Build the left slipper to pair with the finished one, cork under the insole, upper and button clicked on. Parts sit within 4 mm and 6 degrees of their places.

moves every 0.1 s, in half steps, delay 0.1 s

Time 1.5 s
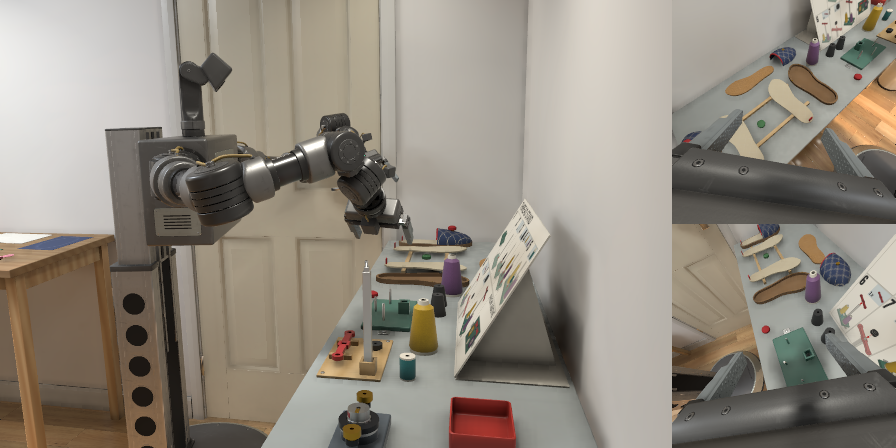C510 R526566569525567570592505462110e449530504 L537554710549566443414527456110e474542789

hold
R500496500 L500496500
R500486500e500486500 L500486500e500486500
R500472500e500472500 L500472500e500472500
R500458500e500458500 L500456500e500458500
R498448501e501454502 L498448501e502452499
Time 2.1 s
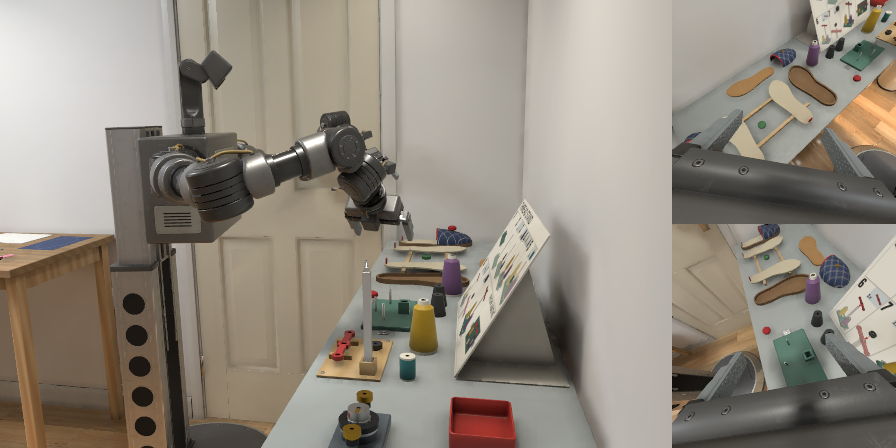C510 R527563569525567570592505462110e449527504 L537551710549566443414526456110e474539789

R498442501e501450502 L497444499e503448498
R500450500e500452500 L500450500e502452499
R500458500e500458500 L500458500e500458500
R500460500e500460500 L500460500e500460500
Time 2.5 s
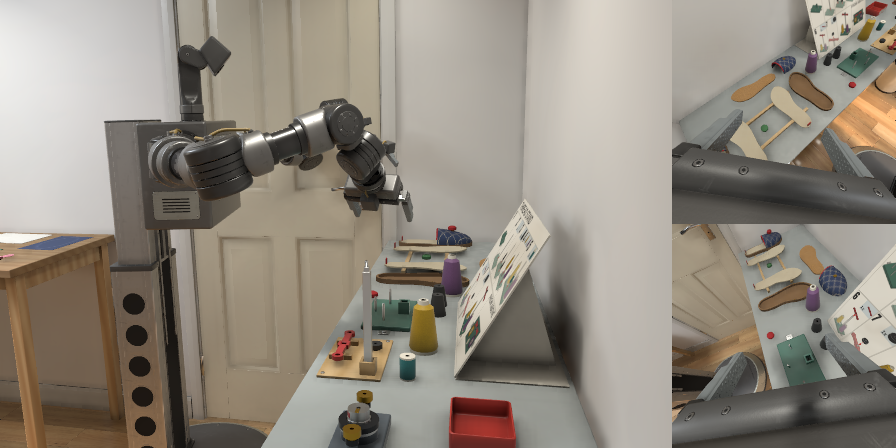C510 R526551569525567570592505462110e449515504 L537539710549566443414527456110e474527789

R500460500e500460500 L500462500e498460501
R500460500e500458500 L500460500e500458500
R500458500e500460500 L498460501e497458499
R500454500e500456500 L500454500e500456500
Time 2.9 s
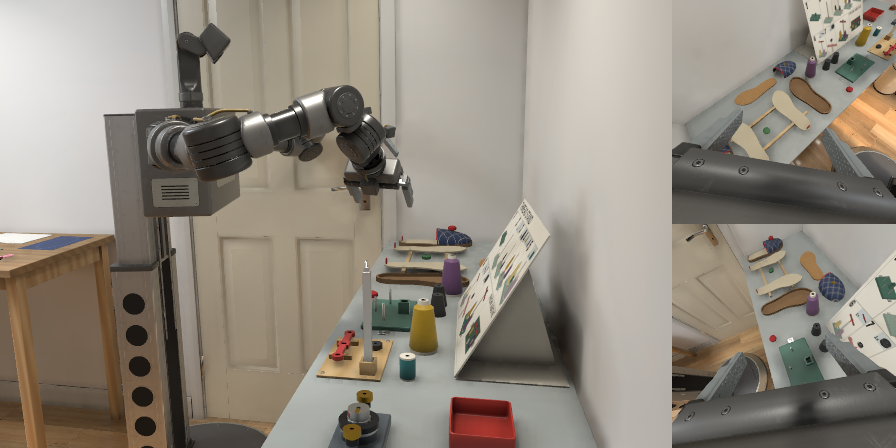C510 R526544569525567570592505462110e449509504 L537533710549566443414526456110e474521789

R500458500e500458500 L500458500e500460500
R499462498e499462498 L500460500e500462500
R500462500e499462498 L500462500e497462499
R500464500e499460498 L500464500e498462501
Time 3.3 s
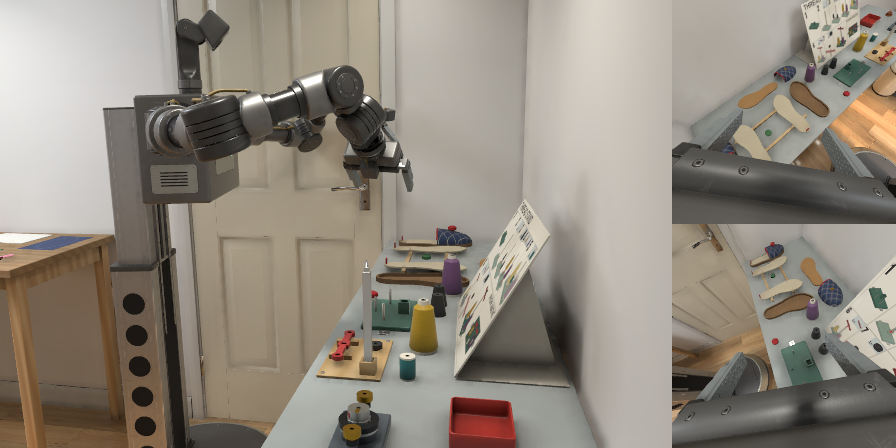C510 R526535569525567570592505462110e449499504 L537523710549566443414526456110e474511789

R498472501e499464498 L500472500e497468502
R498484501e497476499 L498484501e495478503
R500494500e500492500 Le498492501
hold
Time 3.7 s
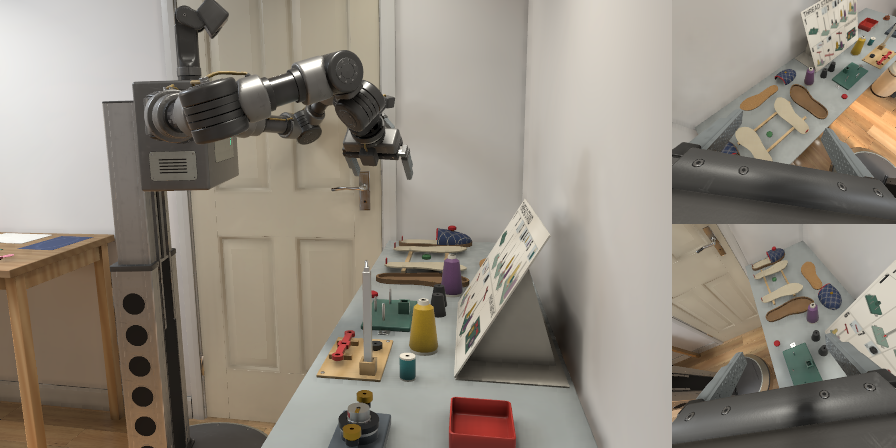C510 R526530569525567570592505462110e449494504 L537518710549566443414527456110e473506789

hold
hold
hold
B500500499
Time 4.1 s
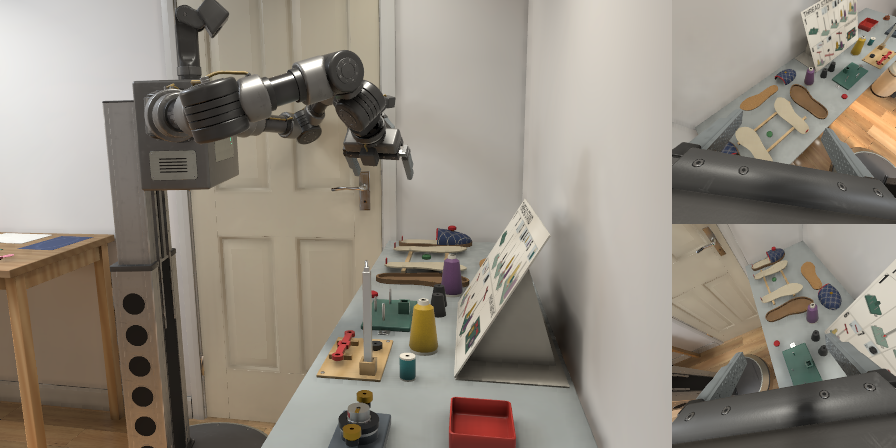C510 R527530569525567570592505462110e449494504 L537518710549566443414526456110e474506789

B500500494
B500500486
B500500476
R498500497 L499500496 B500500467
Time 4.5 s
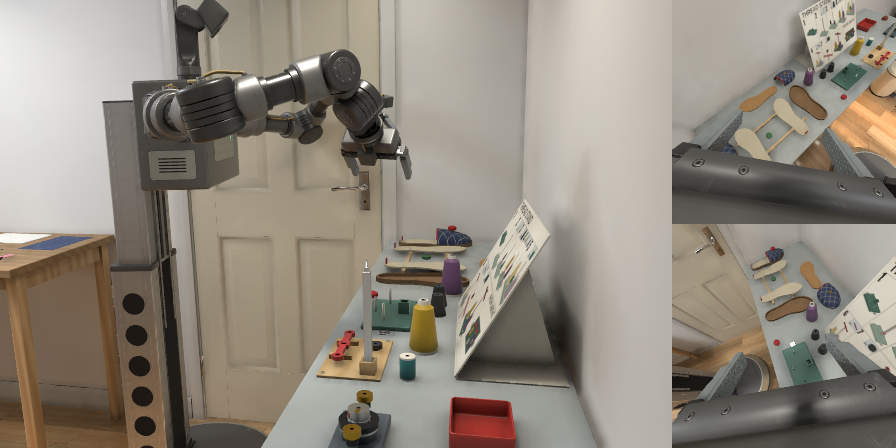C510 R524530566527567569591505459110e444494502 L539518707548566442413526458110e478506786

B500500458
R498500497 L499498496 B500500450
R498500497 L501498497 B500500443
B500500436
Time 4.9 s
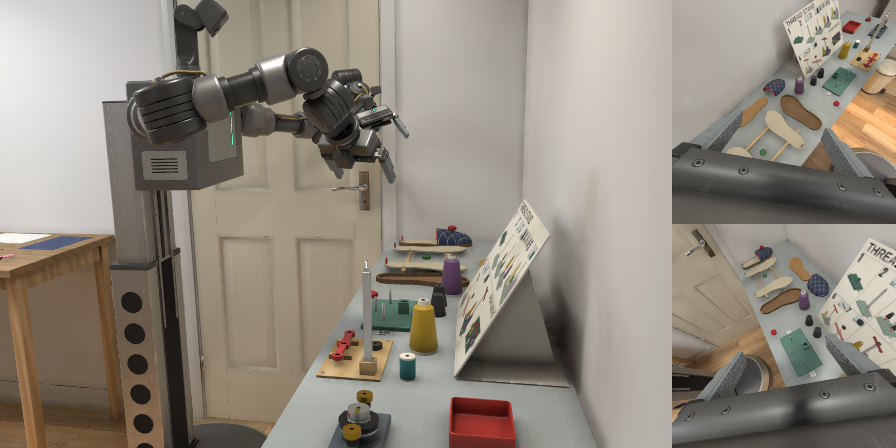C510 R512530549536567565585505448110e421494496 L544518687540566436408526470110e496506772

B500500432
L499498498 B500500425
B500500421
R497498499 B500500419
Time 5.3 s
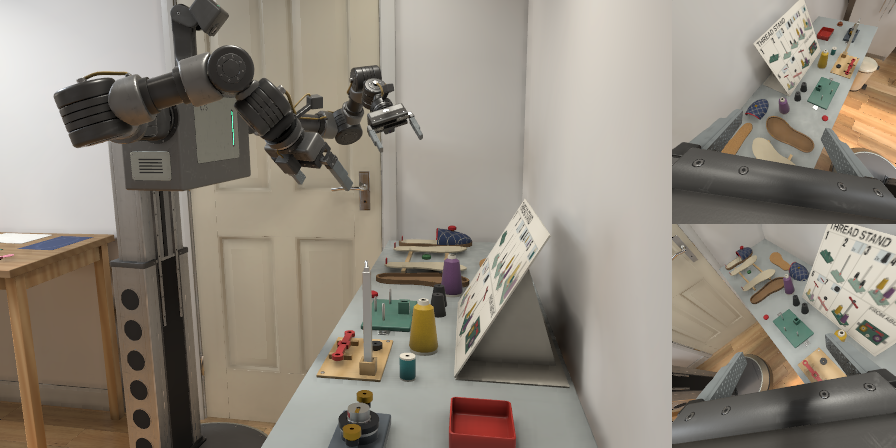C510 R491530529547567558575505434110e397494493 L548518659528566430404526486110e513506754

B500500416
B500500415
B500500416
B500500416
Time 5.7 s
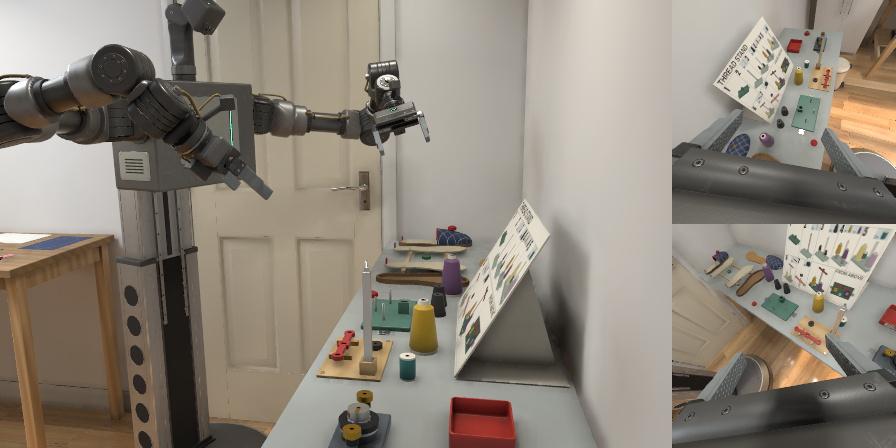C510 R453530507560567543554505416110e348494499 L543518616508566425404526513110e538506713

B500500417
B500500420
B500500425
B500500430
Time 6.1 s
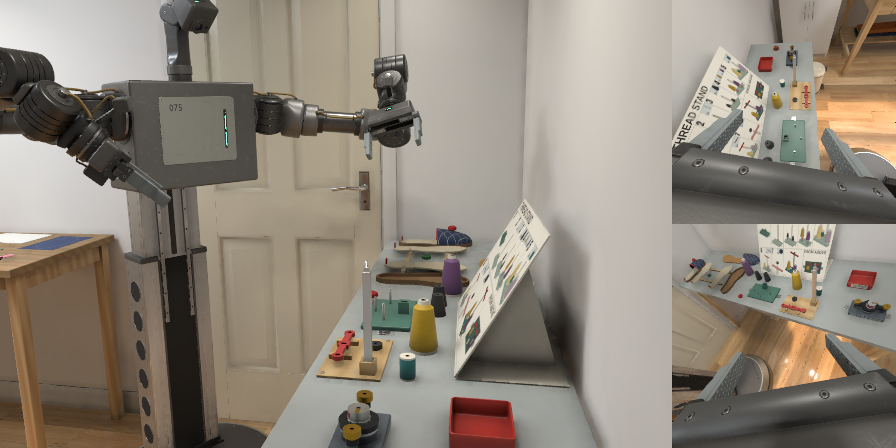C510 R417530496569567528533505406110e313494513 L530518582490566425410526535110e547506677

B500500435
B500500442
R503500501 L501500502 B500500449
B500500457
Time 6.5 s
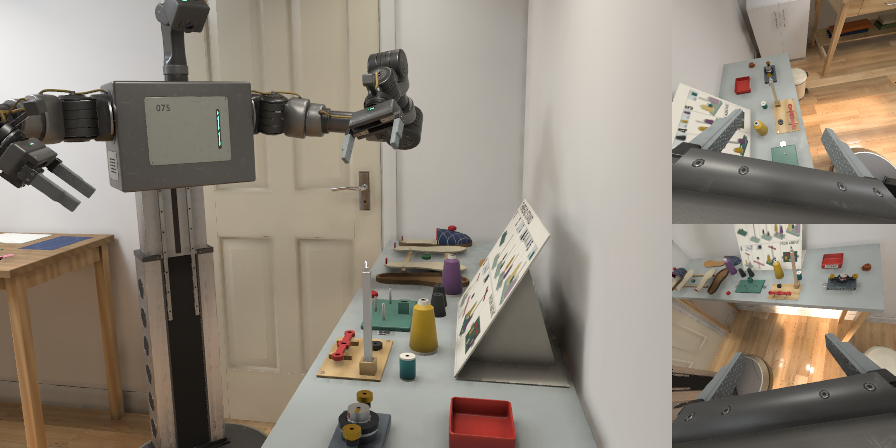C510 R391530494573567516517505402110e295494525 L516518560478566428417526549110e549506656

B500500465
L502500503 B500500474
B500500483
R506498501 L505500504
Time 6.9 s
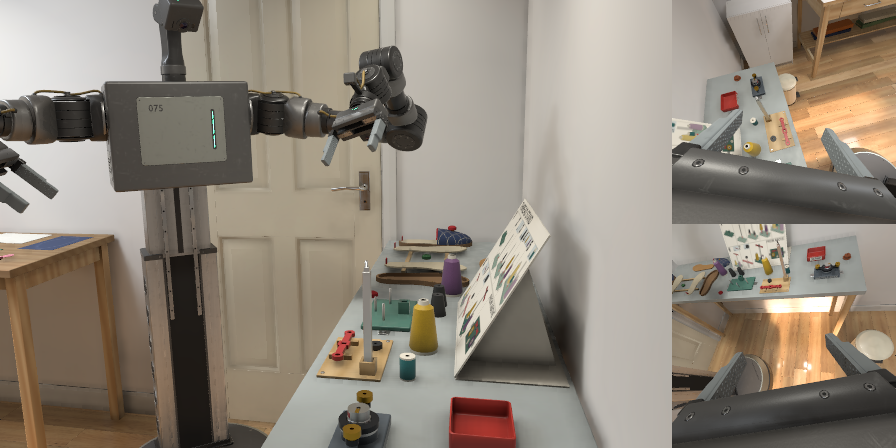C510 R373530495574567508506505400110e281494536 L505518547471566431423527558110e548506639

L504500502 B505500499
B515500501
B528500500
B539500500
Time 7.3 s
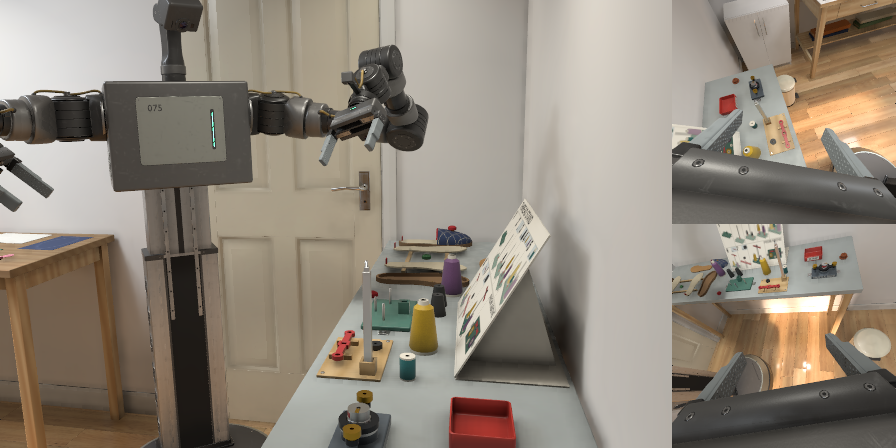C510 R373529494574567507505505400110e281494535 L505518545470565431424527559110e549506635

B549500500
B557500500
B562500500
B567500499
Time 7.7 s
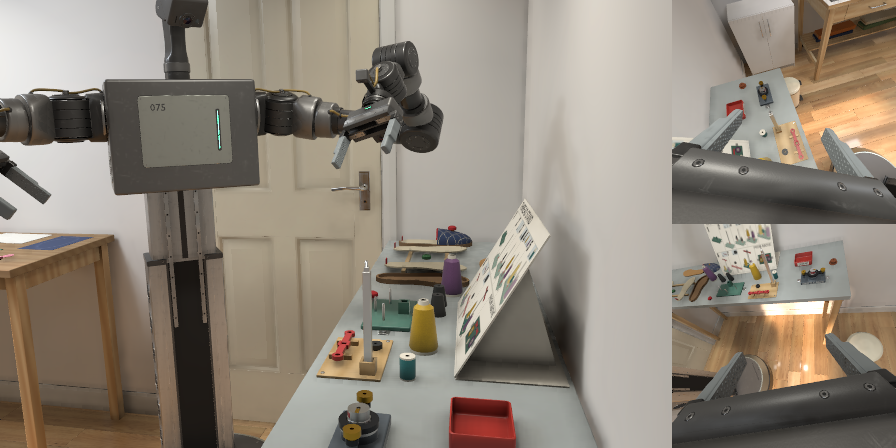C510 R380530475574567507505505400110e288494517 L513518526470566431424527559110e557506617

B568500499
R499502498 B568500499
B564500500
B558500500
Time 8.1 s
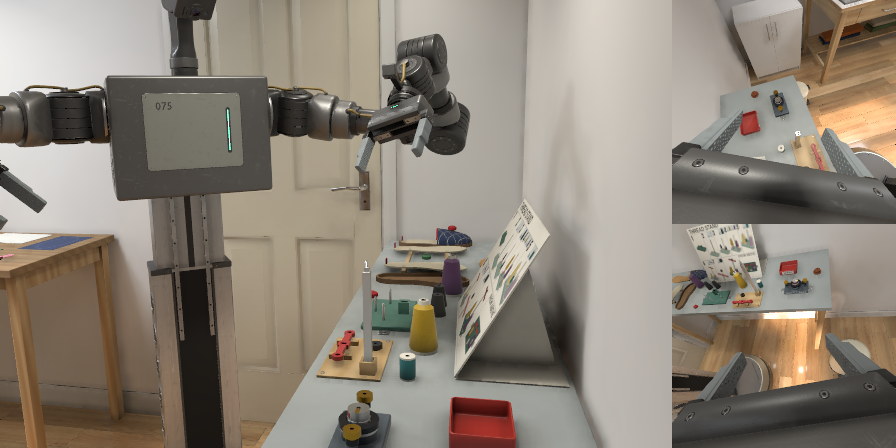C510 R392530445574567507505505400110e302494485 L525518496470566431424526559110e570506584

B550500499
B541500499
B531500500
B519500500
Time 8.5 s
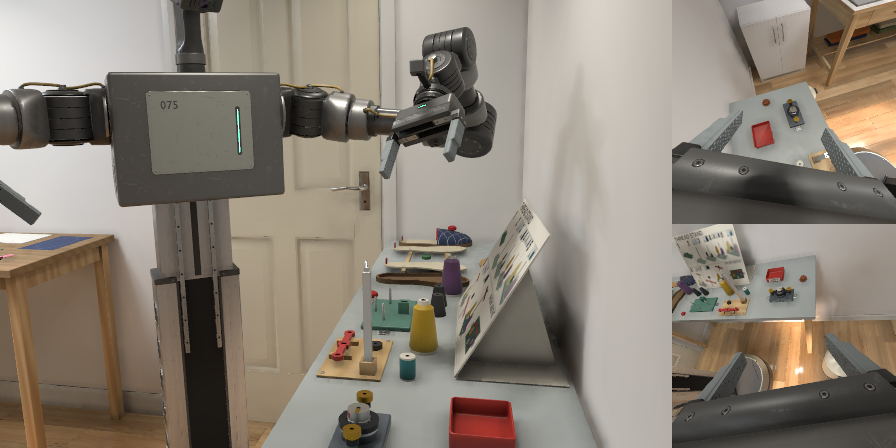C510 R399530428574567507505505400110e307494471 L532519479469566431424526559110e576506570

B508500501
B501500509
B499500523
R503496505 L502498506 B499500539
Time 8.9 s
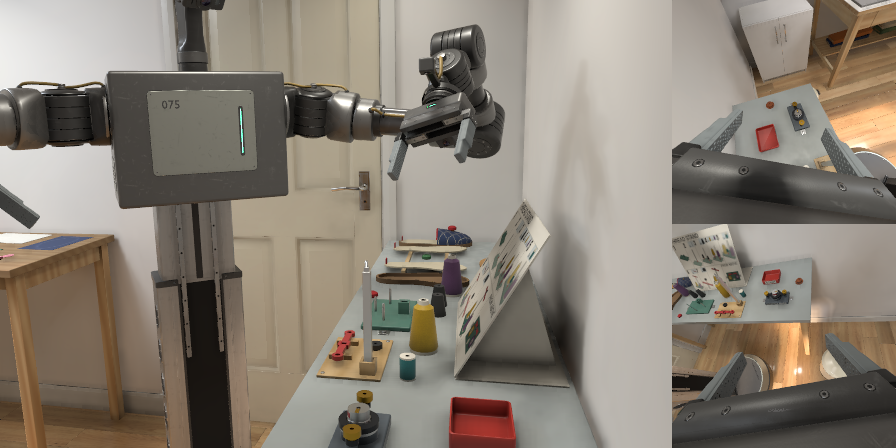C510 R403530424574567508506505400110e312494464 L535518476471566431423526558110e578506570

B500500553
L507504500 B500500564
B501500571
R501498502 L501498504 B500500574
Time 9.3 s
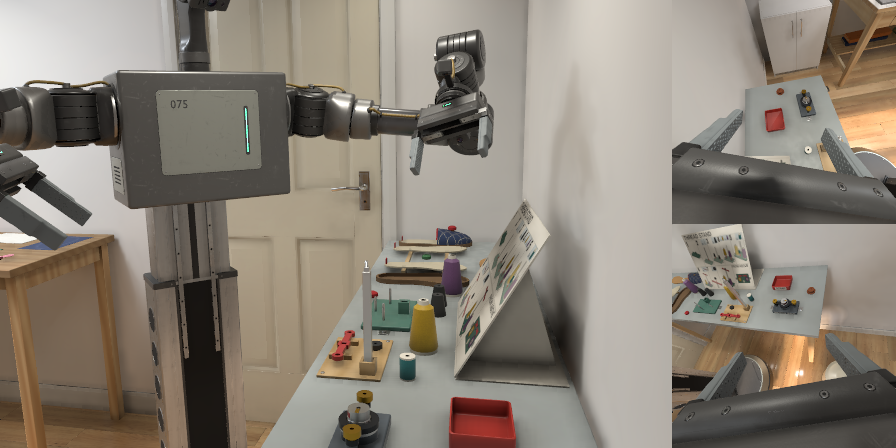C510 R425530423572567518519505402110e328494452 L549518493480566427416526547110e578506590

R499498503 B500500574
B500500570
B500500563
B500500552
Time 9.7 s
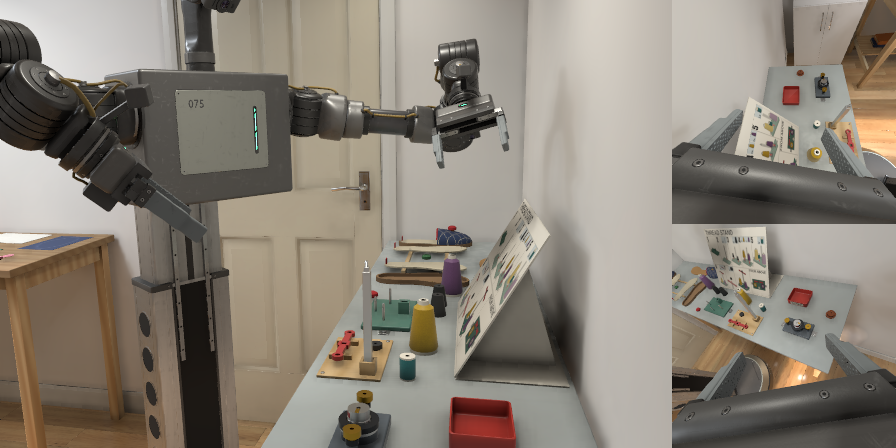C510 R459530428567567533540505408110e358494435 L565518523496566425408527528110e573506623

R496500498 B500500540
L496498498 B500500525
B500500511
R493500497 L496500493
